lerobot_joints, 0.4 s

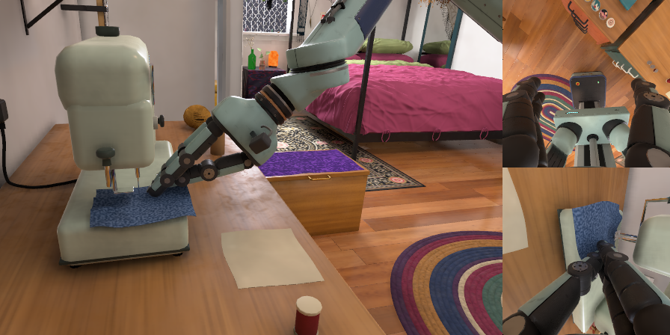R joints -35 -41 -89 132 -148 34 84, 285 -769 77, 50 -55 -68, 43 -52 74, 0, tips 0 26 174, 15 29 192, -15 25 191. L joints -37 26 -4 76 -48 107 91, 528 -5 372, 0 0 -100, 0 -100 0, 152, tips 0 92 177, 15 -91 178, -15 -91 178. Torso joints 423. Camera 690 -417 320, -81 -46 -36, -50 86 4
{"right_j1.pos": -34.7, "right_j2.pos": -40.8, "right_j3.pos": -88.7, "right_j4.pos": 132.4, "right_j5.pos": -148.3, "right_j6.pos": 34.0, "right_j7.pos": 84.0, "right_grip.pos": 0, "right_thumb_x.pos": 0.0, "right_thumb_y.pos": 25.7, "right_thumb_z.pos": 174.2, "right_index_x.pos": 15.2, "right_index_y.pos": 28.8, "right_index_z.pos": 191.7, "right_middle_x.pos": -15.2, "right_middle_y.pos": 24.7, "right_middle_z.pos": 191.1, "left_j1.pos": -37.5, "left_j2.pos": 26.4, "left_j3.pos": -4.5, "left_j4.pos": 76.0, "left_j5.pos": -47.7, "left_j6.pos": 106.8, "left_j7.pos": 91.1, "left_grip.pos": 100, "left_thumb_x.pos": 0.0, "left_thumb_y.pos": 92.0, "left_thumb_z.pos": 176.6, "left_index_x.pos": 15.2, "left_index_y.pos": -90.6, "left_index_z.pos": 178.0, "left_middle_x.pos": -15.2, "left_middle_y.pos": -90.6, "left_middle_z.pos": 178.0, "t1.pos": 422.9}

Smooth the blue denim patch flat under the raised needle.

{"right_j1.pos": -35.2, "right_j2.pos": -40.5, "right_j3.pos": -89.5, "right_j4.pos": 131.6, "right_j5.pos": -147.1, "right_j6.pos": 32.7, "right_j7.pos": 83.5, "right_grip.pos": 0, "right_thumb_x.pos": 0.0, "right_thumb_y.pos": 44.4, "right_thumb_z.pos": 161.7, "right_index_x.pos": 15.2, "right_index_y.pos": 17.4, "right_index_z.pos": 190.8, "right_middle_x.pos": -15.2, "right_middle_y.pos": -11.8, "right_middle_z.pos": 179.5, "left_j1.pos": -37.5, "left_j2.pos": 26.5, "left_j3.pos": -4.5, "left_j4.pos": 75.8, "left_j5.pos": -47.8, "left_j6.pos": 107.0, "left_j7.pos": 91.1, "left_grip.pos": 100, "left_thumb_x.pos": 0.0, "left_thumb_y.pos": 92.0, "left_thumb_z.pos": 176.6, "left_index_x.pos": 15.2, "left_index_y.pos": -90.6, "left_index_z.pos": 178.0, "left_middle_x.pos": -15.2, "left_middle_y.pos": -90.6, "left_middle_z.pos": 178.0, "t1.pos": 422.6}
